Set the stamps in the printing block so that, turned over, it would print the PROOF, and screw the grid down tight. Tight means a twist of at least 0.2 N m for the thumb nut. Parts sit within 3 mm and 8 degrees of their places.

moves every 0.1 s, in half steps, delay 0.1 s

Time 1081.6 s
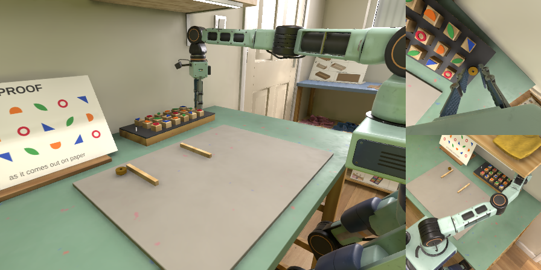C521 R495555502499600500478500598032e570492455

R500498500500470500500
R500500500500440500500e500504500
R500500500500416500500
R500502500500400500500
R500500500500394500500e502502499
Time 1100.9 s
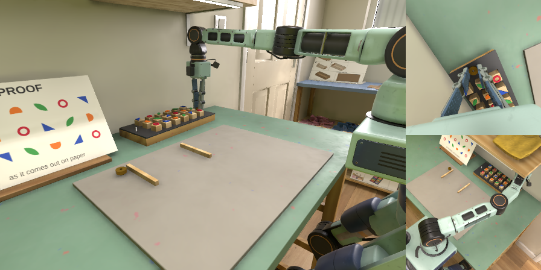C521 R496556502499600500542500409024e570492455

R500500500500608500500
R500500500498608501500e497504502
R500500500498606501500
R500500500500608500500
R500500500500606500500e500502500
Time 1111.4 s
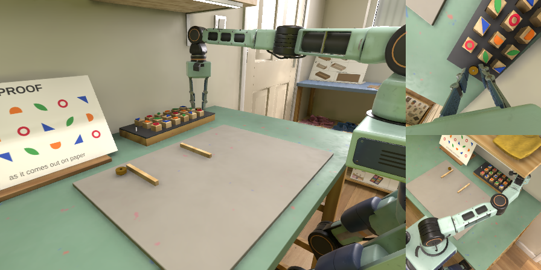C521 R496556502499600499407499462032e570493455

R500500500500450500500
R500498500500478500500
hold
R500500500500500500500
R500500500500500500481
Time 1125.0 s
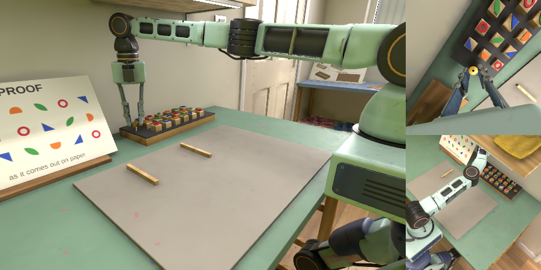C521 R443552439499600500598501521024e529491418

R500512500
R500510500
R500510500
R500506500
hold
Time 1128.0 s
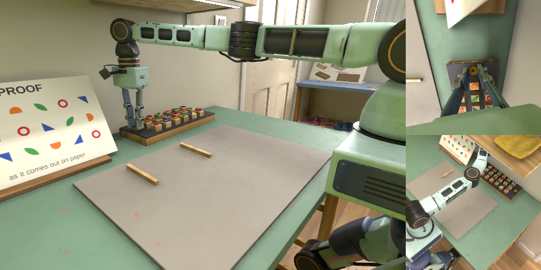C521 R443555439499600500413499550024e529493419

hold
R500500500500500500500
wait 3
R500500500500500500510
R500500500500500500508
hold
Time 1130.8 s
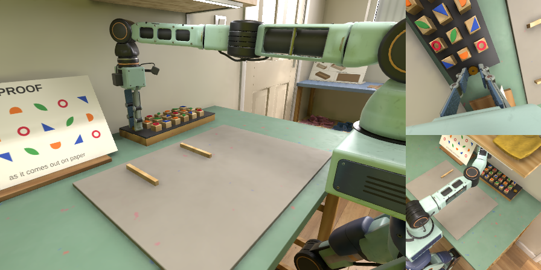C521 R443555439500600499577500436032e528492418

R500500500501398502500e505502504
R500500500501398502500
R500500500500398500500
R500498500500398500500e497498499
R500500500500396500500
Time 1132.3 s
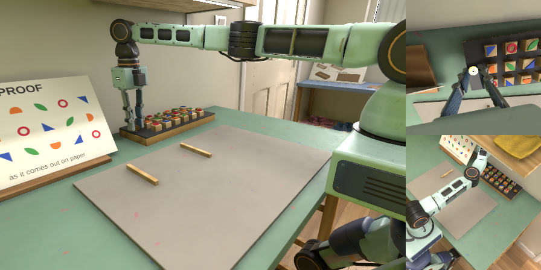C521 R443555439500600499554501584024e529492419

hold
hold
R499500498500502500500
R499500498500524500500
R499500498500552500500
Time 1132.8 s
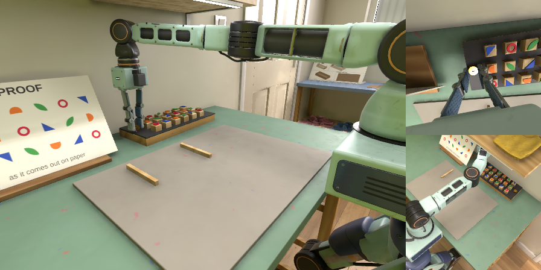C521 R443555439500600499561501580024e529492419

R500500500500576500500e501502502
R500500500500592500500
R500500500500602500500e500502500
R500500500500602500500
R500500500500602500500e501502502
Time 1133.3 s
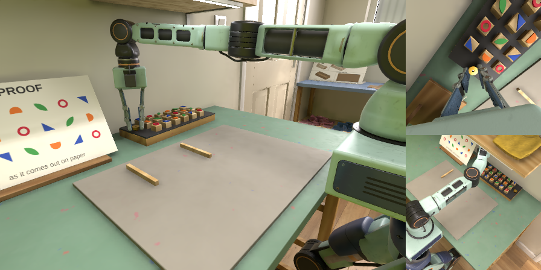C521 R443556439499600499600501507024e529492419

R500500500500602500500
R500500500500604500500
R500500500500602500500e497504499
R500500500500602500500
R500500500500604500500
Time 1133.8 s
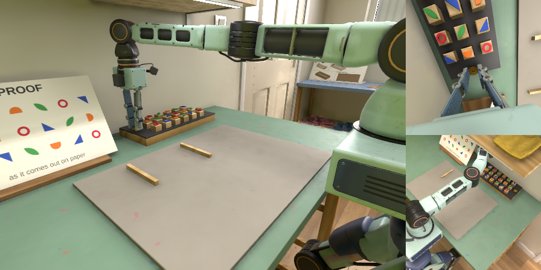C521 R443556439499600500563500422024e529493419

R502500499500604500500e500500500
R502500499500602500500
R502498499498602501500e499504503
R502498499497604499500
R502498499499602498500
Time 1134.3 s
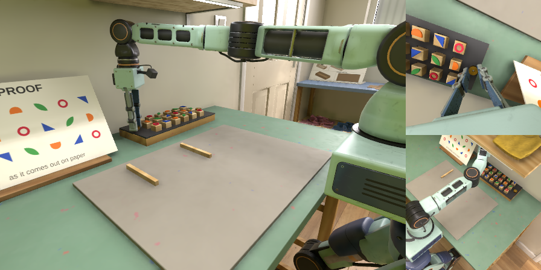C521 R443556439499600499470499405024e529493419

R502498499500600500500e502500503
R502498499500604500500
R501498497498604501500
R501498497498602501500e501502502
R501498497498602501500
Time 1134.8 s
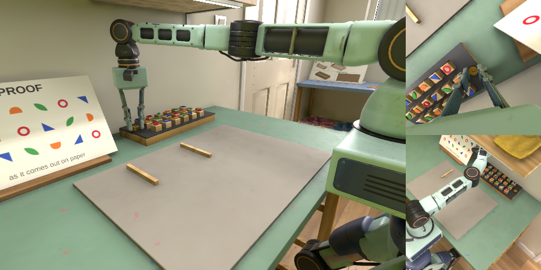C521 R443556439499600500404499471024e529492419

R501498497500602500500e503504501
R501498497500600500500
R501498497498578501500
R501498497498550501500
R499498498500526500500
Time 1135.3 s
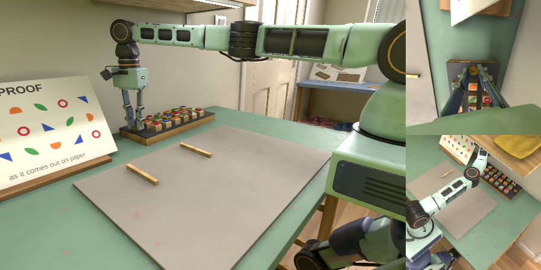C521 R443556439499600499412500547024e529492419

hold
hold
R499498498498500501510
R499498498498500501508
hold
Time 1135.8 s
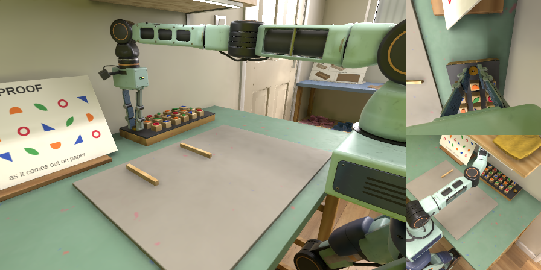C521 R443555439499600499414500550032e529492419

hold
R500500500500498500500
R500500500500476500500e500506500
R500500500500448500500
R500502500500424500500
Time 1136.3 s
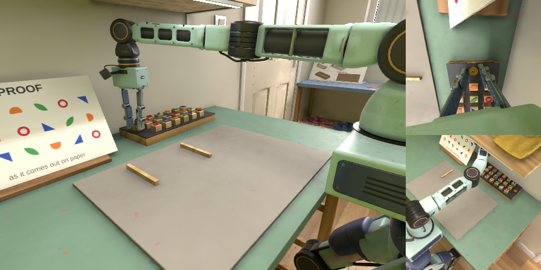C521 R443555439499600499406500533032e529493419

R500502500502406499500e501502497
R500500500500400500500
R500498500500398500500
R500498500501398502500e501502504
R500500500500396500500
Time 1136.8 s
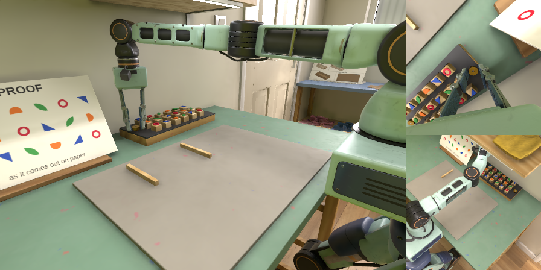C521 R443555439499600499417499444032e529493419

R500502500500398500500
R500502500500398500500e502502499
R500500500500398500500
R500500500500398500500
R500498500501398502500e502500503
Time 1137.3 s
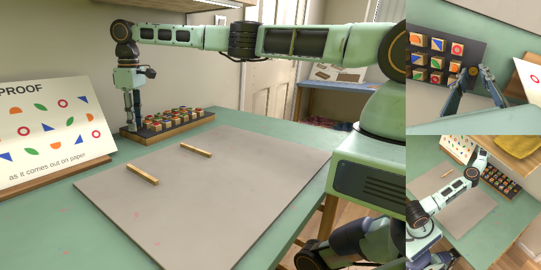C521 R443556439499600499499499400032e529492419

R500500500501396502500
R500500500500398500500
R500498500502398499500e496502498
R500500500500396500500
R500502500500398500500
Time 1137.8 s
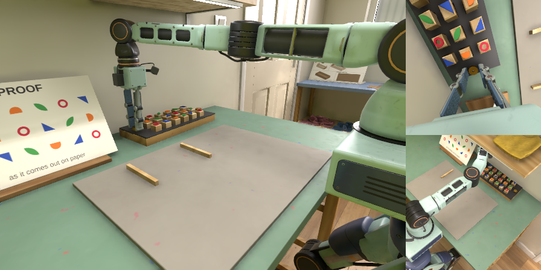C521 R443555439499600499582500443032e529492419

R500500500501398502500e502502503
R500500500501398502500
R500500500500400500500
R500500500500398500500e499502498
R500500500500396500500
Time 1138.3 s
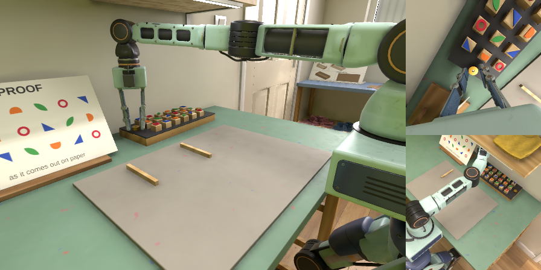C521 R443555439499600499593501536032e529492419

R500500500500400500500
R500498500501420502500
R500500500501448502500e503502505
R501502502500474500500
R500502500
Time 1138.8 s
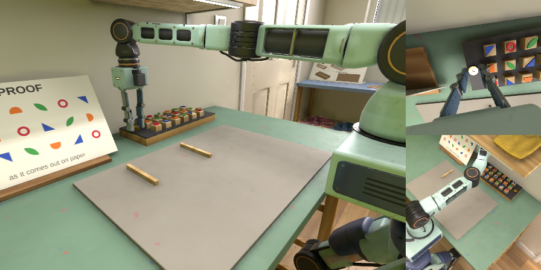C521 R443556439499600499554501584032e529492419

hold
R500500500500502500481
hold
hold
hold
hold
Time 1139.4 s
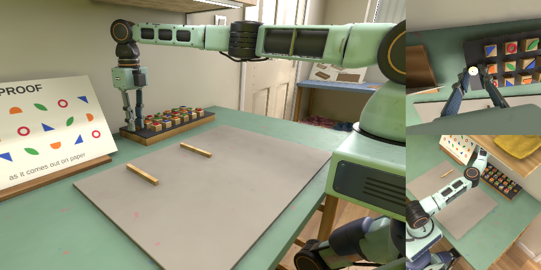C521 R443556439499600499555501584024e529492419

hold
hold
R499500498500522500500
R499500498500552500500
R499500498500576500500e497502499
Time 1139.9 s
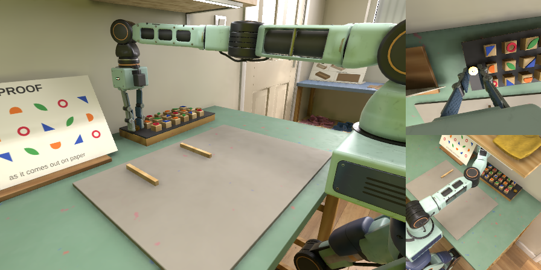C521 R443556439499600499564501576024e529492419

R500500500500594500500
R500500500500602500500e498504501
R500500500500602500500
R500500500500602500500
R500500500499604498500e497502495
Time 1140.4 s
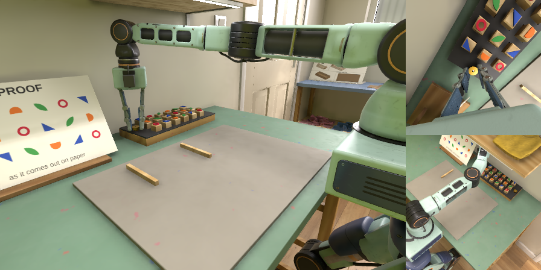C521 R443556439499600499600501498024e529492419

R500500500499602498500
R500498500500604500500
R500498500500602500500e497502499
R500498500497602499500
R500498500498602501500
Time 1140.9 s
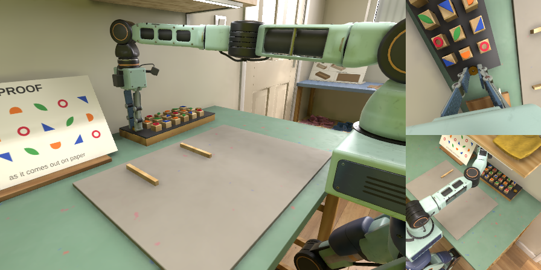C521 R443556439499600500554500416024e529493419

R502498499500602500500e500500500
R502498499499604498500
R502498499499602498500
R502498499500600500500e504502502
R502498499500604500500
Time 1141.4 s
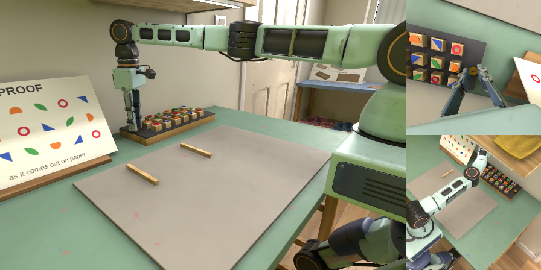C521 R443556439500600500461499408024e529493419

R502498499498604501500
R501498497498602501500e501502502
R501498497500602500500
R501498497500602500500e503504501
R501498497498604501500
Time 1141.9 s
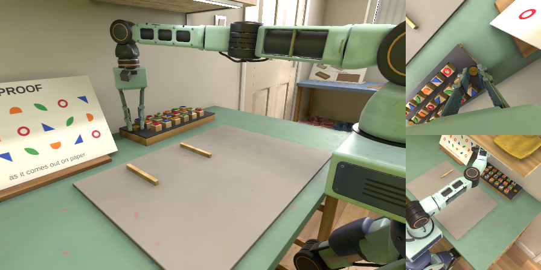C521 R443556439499600500402499480024e529493419

R501498497498600501500
R501498497498578501500e498502501
R499498498500552500500
R499498498500526500500
hold
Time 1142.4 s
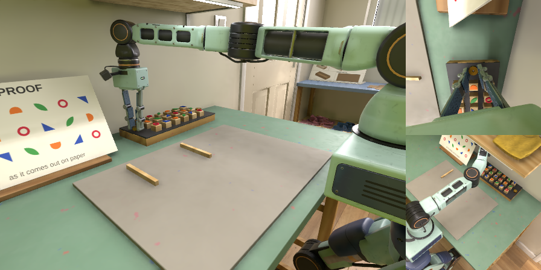C521 R443556439499600500413500549024e529493419

hold
R499498498500500500510
R499498498500500500508
hold
hold
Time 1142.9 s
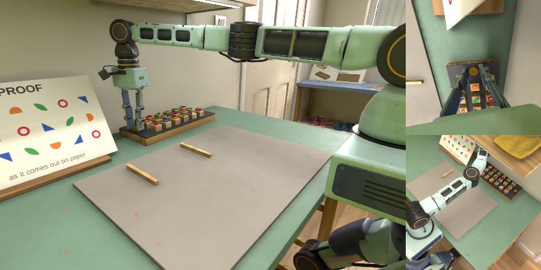C521 R443556439499600500413500550032e529493418

R501500502500498500500
R500500500500478500500
R500500500500448500500
R500500500500422500500
R502500499500406500500e502506503
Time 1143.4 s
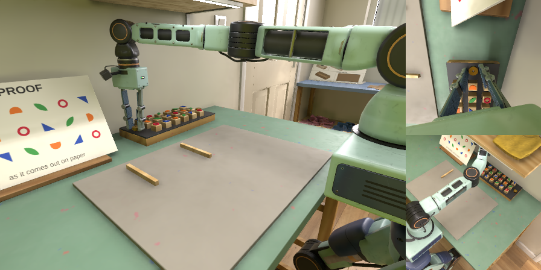C521 R443556439499600500403499525032e529492419

R502500499500400500500
R500502500500398500500
R498500501500398500500
R500500500500396500500e499502498
R500500500500398500500
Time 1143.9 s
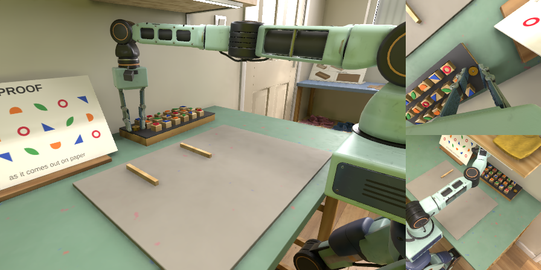C521 R443556439499600499423499436032e529492419

R500500500500398500500
R500498500500400500500e499500498
R500500500500398500500
R500502500500396500500e500506500
R500500500500396500500
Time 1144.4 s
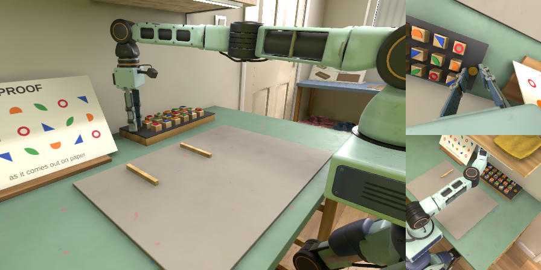C521 R443556439499600499509499400032e529493418

R500502500500398500500
R500500500501398502500e499504503
R500498500501398502500
R500500500501398502500
R500500500503398501500
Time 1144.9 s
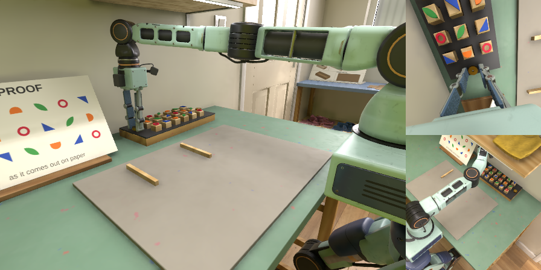C521 R443556439499600499587500451032e529493419

R500500500500398500500e499506498
R500500500500398500500
R500502500500396500500
R500498500500396500500
R498498501500400500500e498502497
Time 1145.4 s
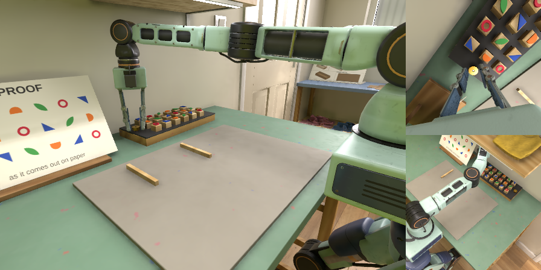C521 R443556439499600499590501544032e529492418

R500500500501420502500
R500502500501448502500
R500502500500474500500
hold
R500500500
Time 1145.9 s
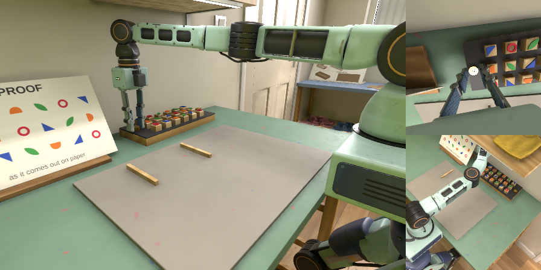C521 R443556439499600499554501584032e529493419

R501498502500500500481
hold
R500500500
hold
hold
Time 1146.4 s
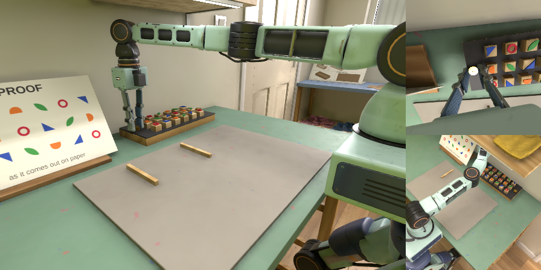C521 R443556439499600499554501584025e529493419

hold
R499500498500502500500
R499500498500524500500
R499500498500552500500
R499500498500576500500e500504500
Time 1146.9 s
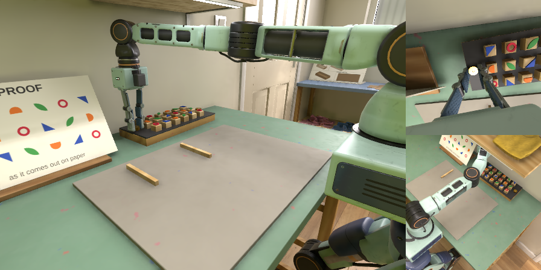C521 R443556439499600499565501576024e529492419

R500500500500592500500
R500500500500600500500
R500500500500604500500e498502501
R499500498499602498500
R500500500499602498500
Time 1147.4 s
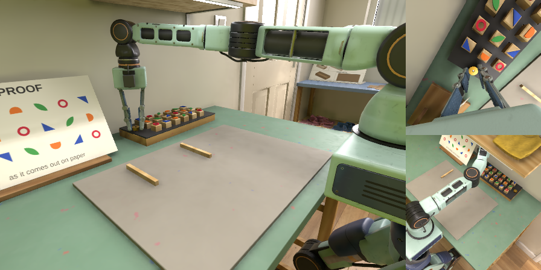C521 R443556439499600499600501497024e529493419

R500500500500602500500e500504500
R500500500500602500500
R500500500499604498500
R500500500500602500500e497502499
R500500500500602500500
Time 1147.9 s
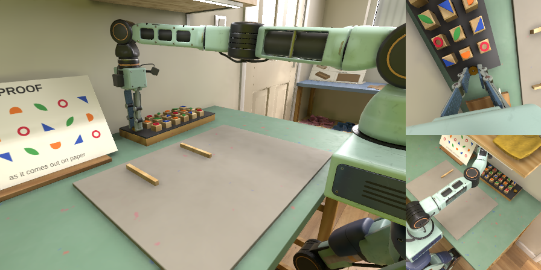C521 R443556439499600500554500416024e529493419

R500500500498602501500
R500500500498604501500
R500500500500602500500e500500500
R500500500499602498500
R502500499498604501500e499504498
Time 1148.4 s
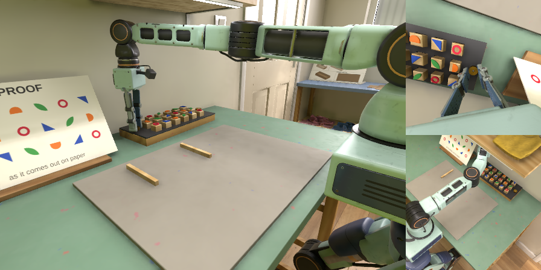C521 R443556439499600500461499408024e528492418

R501500497500602500500
R501500497500602500500
R501500497498602501500e502502506
R499500498498602501500
R499500498498602501500
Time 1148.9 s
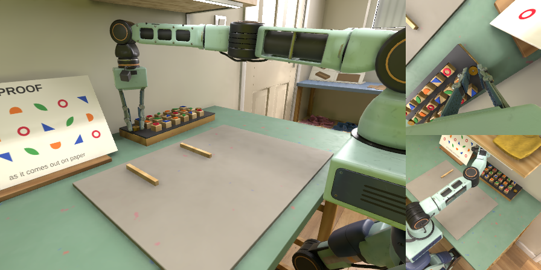C521 R443556439500600500402499480024e529493419

R499500498500600500500e502500499
R499500498500580500500
R499500498498554501500
R499500498498526501500
R499500498500508500500
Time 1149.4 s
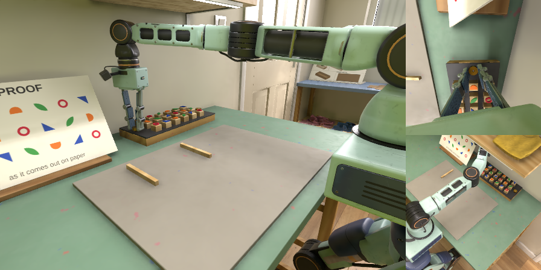C521 R443556439499600499413500549024e529492419

hold
hold
R499500498500500500510
R499500498500500500507
hold
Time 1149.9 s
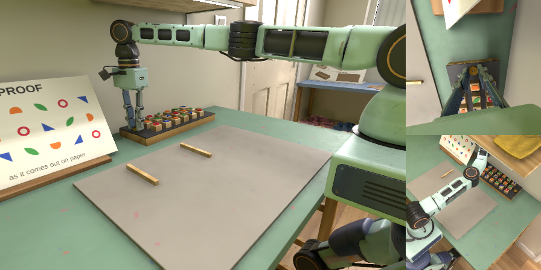C521 R443556439499600499414500551026e529492418

R501500502500498500500
R501500502500488500500
R500500500500462500500e503504501
R500500500500436500500
R501500502500416500500
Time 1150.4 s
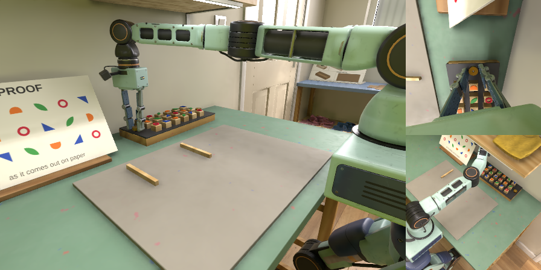C521 R443556439499600499406500533031e529493418

R500498500500402500500e500504500
R502500499500396500500
R500502500500396500500
R498500501500398500500e498504497
R500498500500398500500
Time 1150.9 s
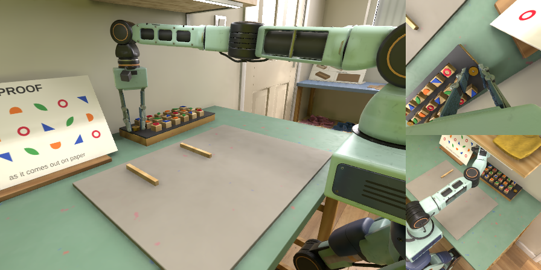C521 R443556439499600499417499444031e529493419

R500500500500398500500
R500498500501396502500
R499500498500396500500e499506498
R501502502500398500500
R500502500500398500500
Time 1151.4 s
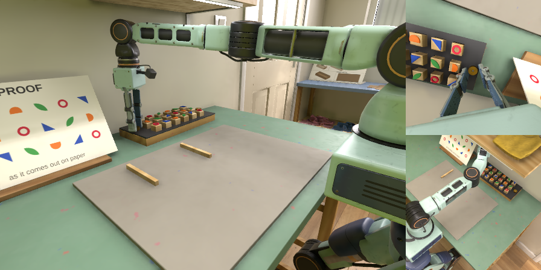C521 R443556439499600499499499400031e529493419

R500498500503396501500
R499498498501396502500e501500502
R500500500500396500500
R501502502500398500500e497504499
R500500500500400500500
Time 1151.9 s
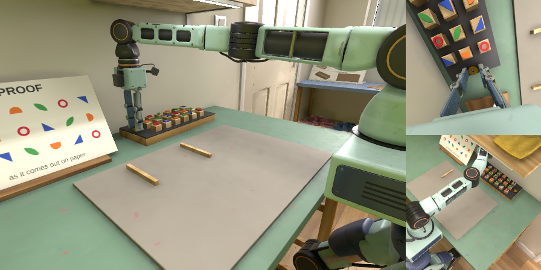C521 R443556439499600499582500443031e529493419

R500502500500398500500
R500500500501398502500e499504503
R500500500501396502500
R500500500502398499500
R500498500502398499500e499500498
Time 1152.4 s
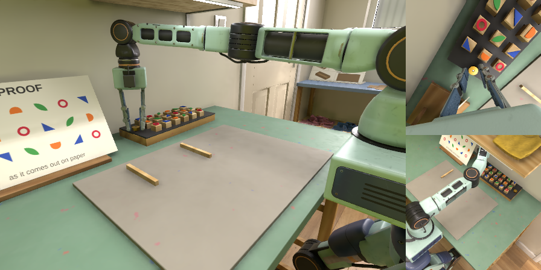C521 R443556439499600499593501536031e529493418

R500500500500408500500
R501502502500436500500
R500500500500462500500
R499498498500484500500
hold
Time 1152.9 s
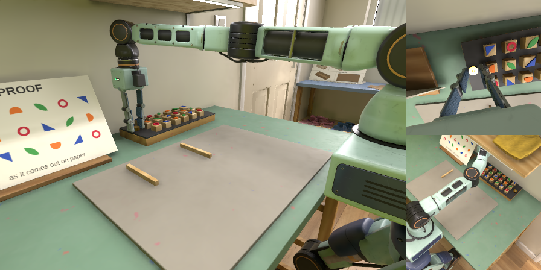C521 R443556439500600499555501584031e529493418

hold
R500500500500500500482
hold
hold
hold
